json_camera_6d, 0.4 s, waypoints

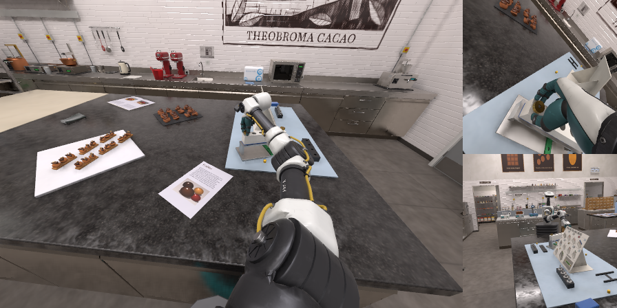R 82 -124 860, -3 81 58, -27 -57 78, 29, tips 15 26 124, 24 69 126, 6 70 126, -10 41 59, -22 41 52. Base. Head -58 34. Camera 563, 3 -81 -58
{"arm": {"position": [0.082, -0.124, 0.860], "rotation": [-0.963, 0.135, -0.232, -0.267, -0.567, 0.779], "gripper": 0.029, "thumb": [0.015, 0.026, 0.124], "index": [0.024, 0.069, 0.126], "middle": [0.006, 0.070, 0.126], "ring": [-0.010, 0.041, 0.059], "little": [-0.022, 0.041, 0.052]}, "base": [0.000, 0.000, 0.000], "head": [-1.016, 0.599]}

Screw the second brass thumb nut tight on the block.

{"arm": {"position": [0.082, -0.125, 0.861], "rotation": [-0.855, 0.279, -0.437, -0.518, -0.513, 0.685], "gripper": 0.008, "thumb": [0.015, 0.031, 0.125], "index": [0.024, 0.064, 0.126], "middle": [0.006, 0.065, 0.126], "ring": [-0.010, 0.040, 0.066], "little": [-0.021, 0.039, 0.059]}, "base": [0.000, 0.000, 0.000], "head": [-1.016, 0.599]}
